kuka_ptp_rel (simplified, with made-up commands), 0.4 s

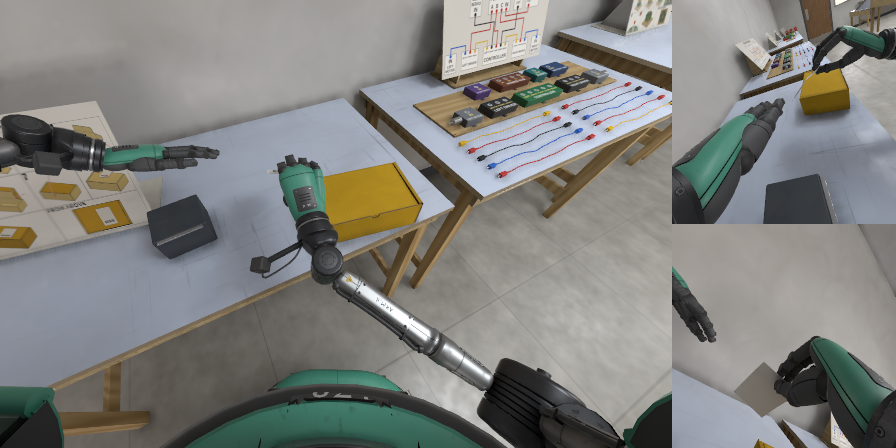R joints 18 10 -55 103 -78 -37 86, 503 113 976, 86 30 -41, 38 15 91, 0, tips 16 42 124, 21 54 125, 5 50 124, -12 46 121, -28 50 109. L joints 102 76 -117 83 -27 53 114, 490 345 935, -7 -37 -93, -68 70 -23, 30, tips 56 -104 74, 27 -144 97, 5 -153 102, -17 -141 102, -40 -123 85. Torso joints 280. Base. Head 1 48. Camera 115 4 1326, 60 1 -80, 2 -100 0

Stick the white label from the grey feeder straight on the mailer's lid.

R: PTP_REL {A1 -1.80, A2 13.11, A3 6.74, A4 7.36, A5 4.46, A6 4.16, A7 2.40}
L: PTP_REL {A1 -1.79, A2 -1.94, A3 0.25, A4 9.18, A5 -4.37, A6 -10.92, A7 -1.33}
L: GRIP(28.8)
